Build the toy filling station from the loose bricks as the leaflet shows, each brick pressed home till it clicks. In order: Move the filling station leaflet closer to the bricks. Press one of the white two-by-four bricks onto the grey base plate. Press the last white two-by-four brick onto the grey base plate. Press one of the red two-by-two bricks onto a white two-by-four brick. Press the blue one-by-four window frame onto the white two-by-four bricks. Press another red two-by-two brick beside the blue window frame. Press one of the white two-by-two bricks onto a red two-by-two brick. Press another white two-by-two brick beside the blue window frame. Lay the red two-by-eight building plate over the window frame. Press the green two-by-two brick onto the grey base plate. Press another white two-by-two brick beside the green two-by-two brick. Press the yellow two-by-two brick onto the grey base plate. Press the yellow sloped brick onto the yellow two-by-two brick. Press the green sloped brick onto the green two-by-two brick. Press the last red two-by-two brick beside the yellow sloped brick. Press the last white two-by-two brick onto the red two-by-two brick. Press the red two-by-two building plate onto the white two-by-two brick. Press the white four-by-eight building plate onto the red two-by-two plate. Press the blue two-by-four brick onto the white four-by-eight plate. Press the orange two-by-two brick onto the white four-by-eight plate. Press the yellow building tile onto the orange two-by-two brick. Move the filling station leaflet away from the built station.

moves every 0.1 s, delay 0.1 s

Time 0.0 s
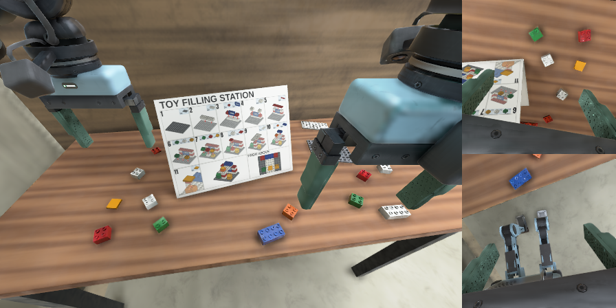C542 R535542277500600500600500500110e610505271 L445548313500600501400500500110e383510271 E500542

hold
R507503501
R517508502
R529514504
R539518505
R546521506e537526472
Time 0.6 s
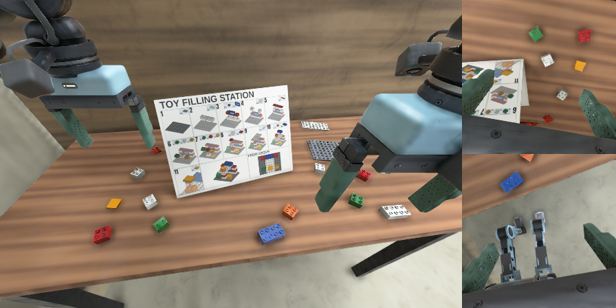C542 R544546278500600500600500500110e616509268 L445548313500600501400500500110e383510271 E500542

R547521506e536526468
R547521506e532526466
R547522506
R547522506
R547521506
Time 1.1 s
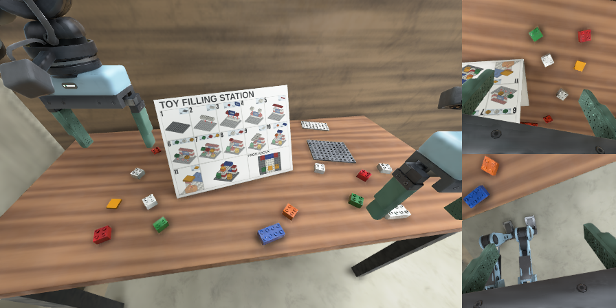C542 R570558281499600499600501500110e634524251 L445548313500600501400500500110e383510271 E500542

R541519506501500499500
R532515505
R519509503
R508503501
hold
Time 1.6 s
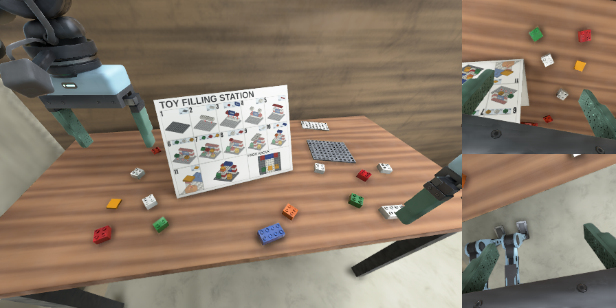C542 R586566283500600500600500500110e641534236 L445548313500600501400500500110e383510271 E500542

hold
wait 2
E497500
E479500
E452501
E429501
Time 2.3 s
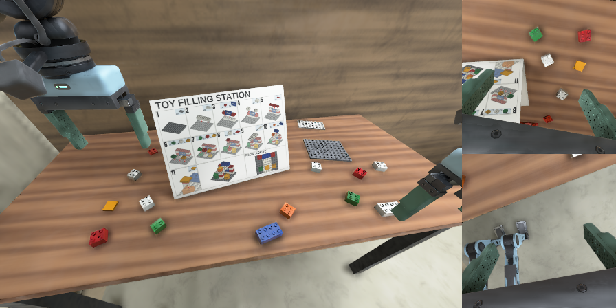C542 R584565287500600500600500504110e641534242 L441548310500600501400500496110e381510266 E498542

E425501
E445501
hold
hold
hold
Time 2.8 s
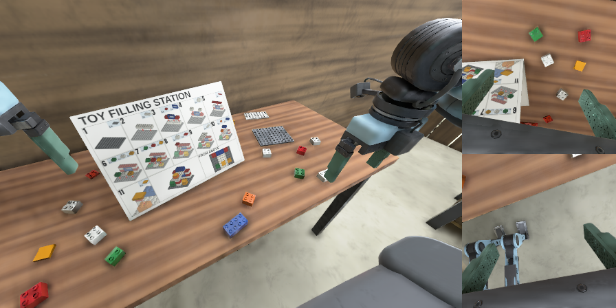C542 R563565310500600500594500533110e631534283 L420548290500600501406500467110e376510230 E480542

hold
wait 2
L500488500500500500460
L500476500500499500460
L500473503498494498460
L499477507495487496500
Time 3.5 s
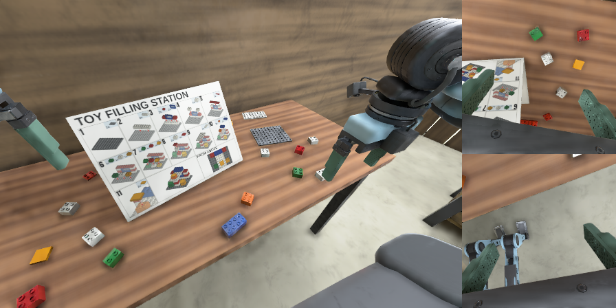C542 R563565310500600500594500534110e631534284 L420543290500600500406500466110e377508229 E480542

L497483512492480494500
L495488515491474493460e511493513
L495493517490472493460e511495513
L495494518490472493470e511498514
L496497520490472492500e510502515
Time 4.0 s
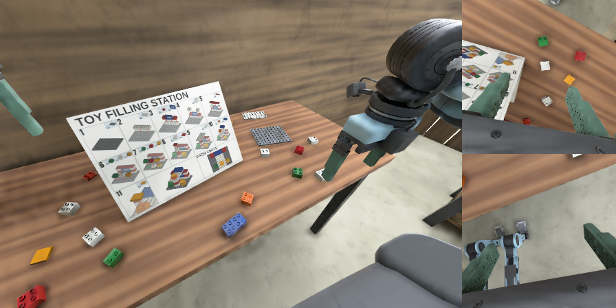C542 R563565310500600500594500534110e631534284 L418535296513599489426502433065e382505235 E480542

L495498521490471492500
L495499520490472492500
L495499520490472492500
L496500521491472493500
L495500522490471493500
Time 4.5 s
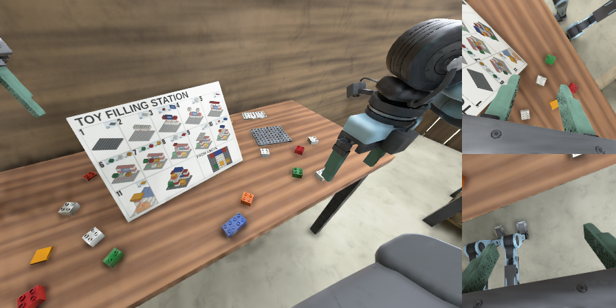C542 R563565310500600500594500534110e631534284 L415533307535592483470494405049e388507244 E480542

L495500522490472492500
L494500522490472492500
L494500522491472492500
L495499523491472492500
L494499523490472492500
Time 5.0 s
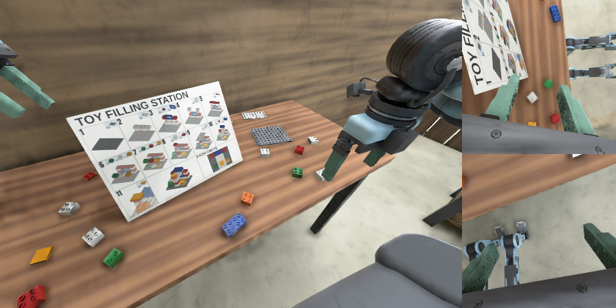C542 R563565310500600500594500534110e631534284 L412533319555583491520476405049e392511251 E480542

L494500523490472493500
L494500524490472493500
L494500523490473493500
L496499514494483495500
hold
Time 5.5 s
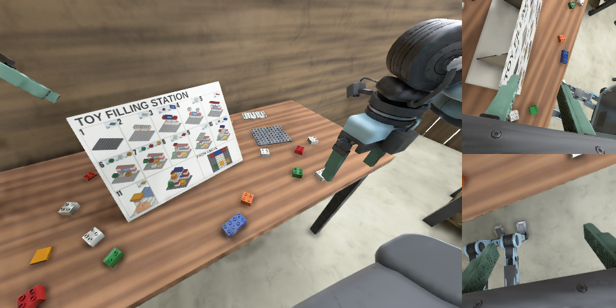C542 R563565310500600500594500534110e631534284 L409533331567574509559455433049e397514257 E480542

hold
L500500500
hold
B501499499
B507495490
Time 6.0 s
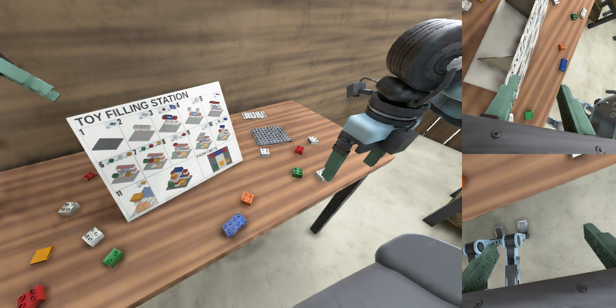C542 R563565310500600500594500534110e631534284 L409533332567573511561453437049e397515257 E480542

B517487474
B525479460
R502503504 B528476456
B524480464
B513489480
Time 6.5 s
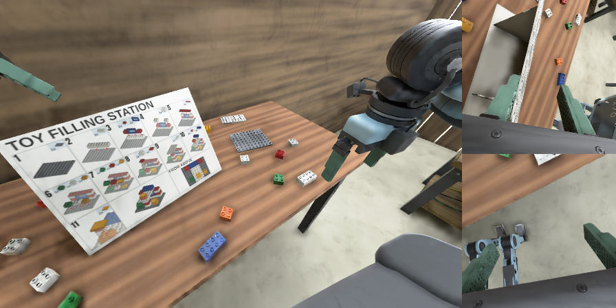C542 R563566310500600500594500534110e629534283 L409533332567573511561453437049e395515253 E480542

hold
hold
hold
hold
hold
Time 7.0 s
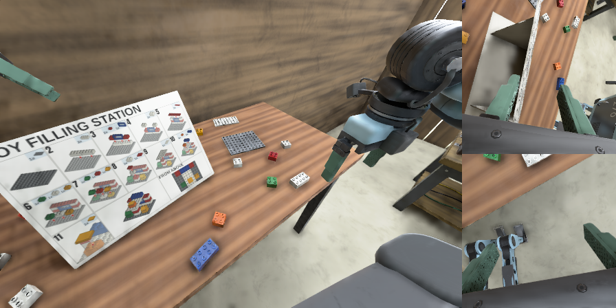C542 R563565310500600500594500534110e631534284 L409533332567573511561453437049e397515257 E480542

hold
hold
L500506500
L501513500
L501520499
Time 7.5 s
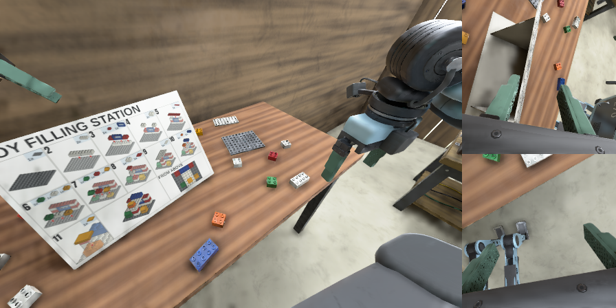C542 R563566310500600500594500534110e631534284 L409535332567573511561453437049e396515257 E480542

L500521499
L500515499
hold
L500500500
hold
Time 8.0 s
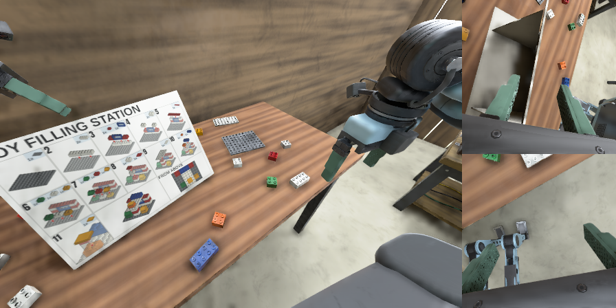C542 R563566310500600500594500534110e631534284 L409542332567573511561453437049e391519253 E480542

L501501500500500500494
L505506502
L509512504
L513517505
L515519505
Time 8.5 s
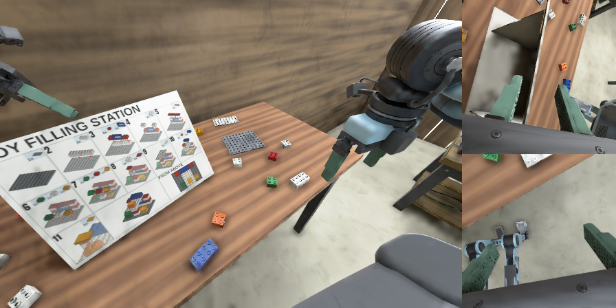C542 R563566310500600500594500534110e631534284 L412545333567573511561453436043e390520253 E480542

L514518505
L511514504
L507508502
L502503501
hold
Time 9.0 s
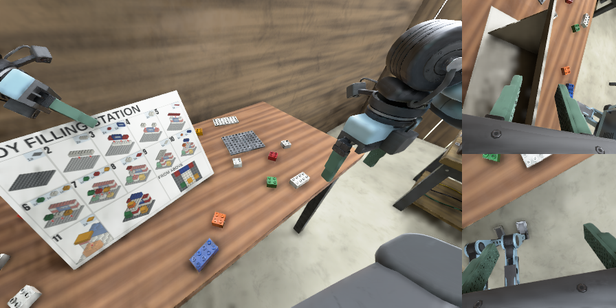C542 R563566310500600500594500534110e631534284 L418552335567573511561453436043e389523253 E480542

L500500500500500500460
L500500500500500500460
L500500500500500500462
hold
hold
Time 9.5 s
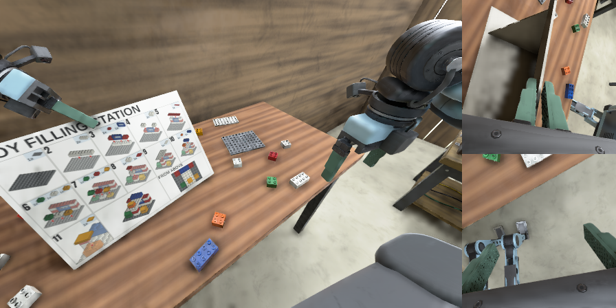C542 R563566310500600500594500534110e631534284 L418552335567573511561453436003e389523253 E480542

hold
hold
hold
L500491500
L500481500
L500469500
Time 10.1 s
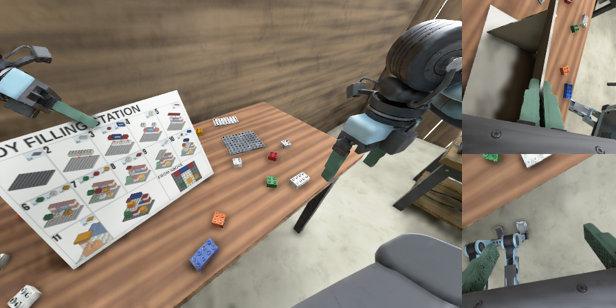C542 R563566310500600500594500534110e631534284 L418551335568573511561452437002e389523253 E480542

L498465497
L488471490500497499500
L477482481500493499500
L465491474500489499500e466493460
L461496470500487499500
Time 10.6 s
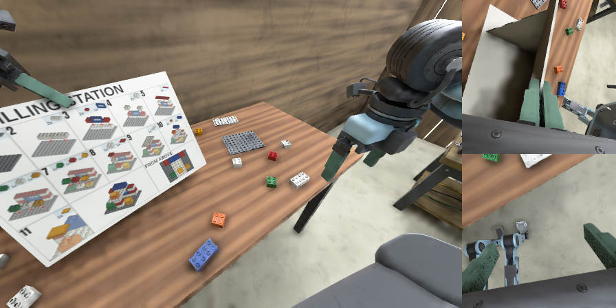C542 R563566310500600500594500534110e631534284 L412537331566574514565454440002e388516249 E480542

L460499468500486499500
L460499468500486499500
L459499468499486499500
L459499468499486499500
L460499468500486499500
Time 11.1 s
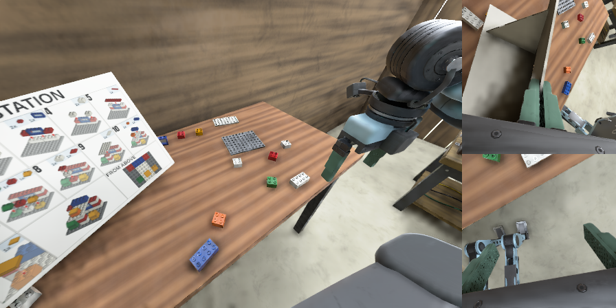C542 R563566310500600500594500534110e631534284 L391537314561573531578453458002e371517225 E480542

L460499468500486499500
L460499469500486499500
L459499469500486499500e491517465
L459499468500485499500
L460500468500486499500
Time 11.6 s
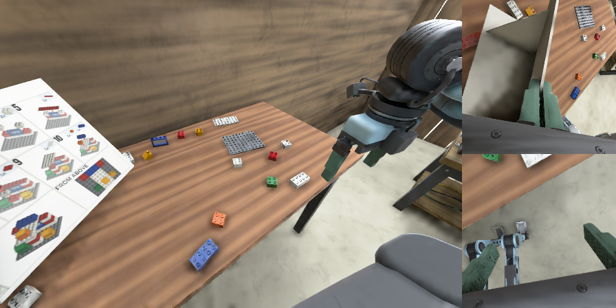C542 R563565310500600500594500534110e631534284 L369536297550573546586453481002e364523204 E480542

L460499468501486499500
L459499468500486499500
L459499468500486499500e499514477
L460499468501486500500e499514479
L459500468501485500500
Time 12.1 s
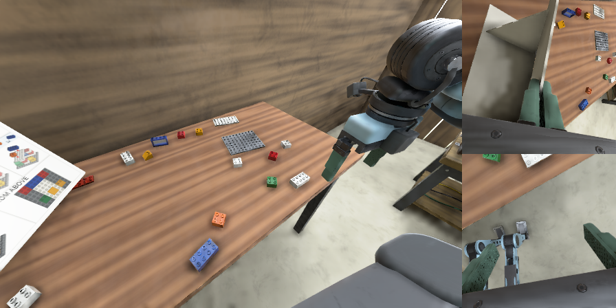C542 R563565310500600500594500534110e631534284 L347536280536574557588453504002e362530189 E480542

L459499468500486499500
L459499468500486499500
L460499468501486499500
L459499467501485499500
L460499467501486499500
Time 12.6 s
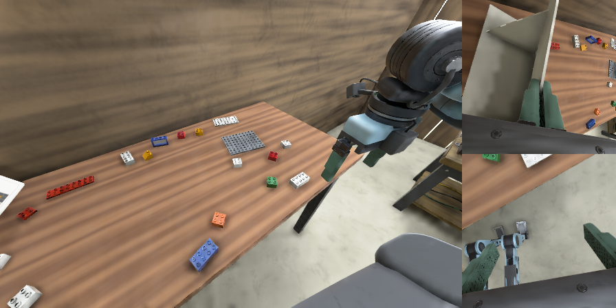C542 R563566310500600500594500534110e631534284 L325537263519574565584454528002e362534180 E480542

L460500468501486500500
L463499471501487500500
L471499477501490499500
L480499484501493499500
L490499493
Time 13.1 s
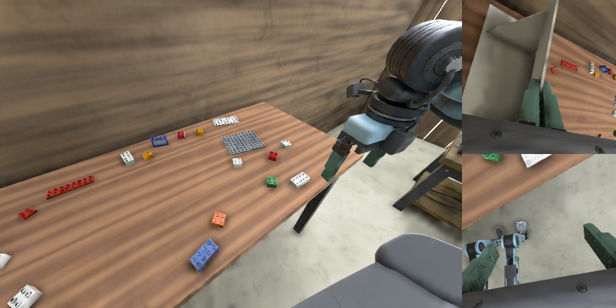C542 R563566310500600500594500534110e631534284 L305537246503573568575453547002e363534178 E480542

L497499498500499500500
hold
hold
L501505500501500500500
L501513500
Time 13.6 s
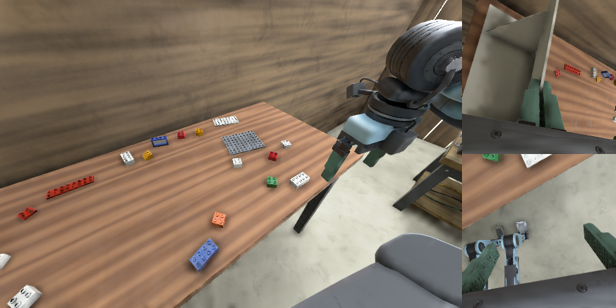C542 R563566310500600500594500534110e631534284 L302537244501574568573453550002e363533179 E480542

L500522499
L500527499
L501525499
L501519499
L501512499
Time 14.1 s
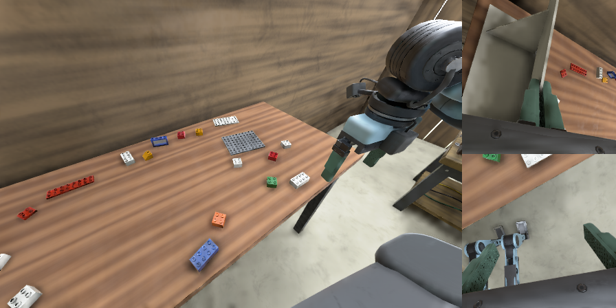C542 R563566310500600500594500534110e631534284 L302549244501573568573453550002e364538173 E480542

L501506500
L500503500
hold
hold
hold
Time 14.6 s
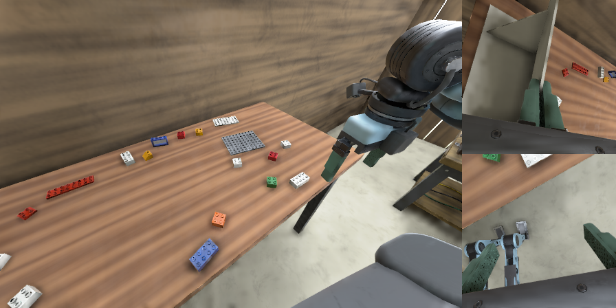C542 R563566310500600500594500534110e631534284 L302552244502573569573452549002e364539171 E480542

L500502501499500501538
hold
hold
L500500499
hold
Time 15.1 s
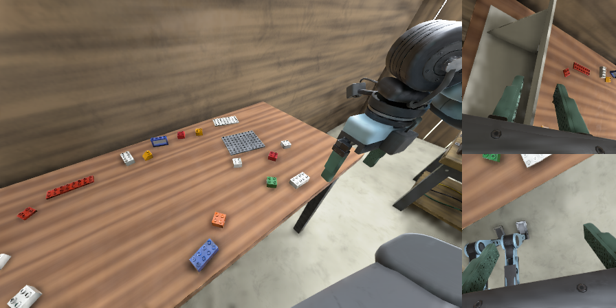C542 R563566310500600500594500534110e631534284 L302552244501573568573453549040e364539171 E480542

hold
L500497497500500500510
L500490491
L500480485
L500470481
